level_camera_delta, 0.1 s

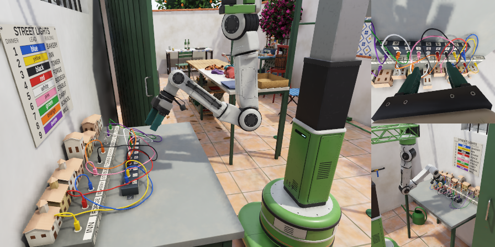R -161 378 916, -53 81 -25, 43 0 -90, 65. Base. Camera 562, -1 38 92, 100 3 0

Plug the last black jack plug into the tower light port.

R514501502501500500529 B500500500
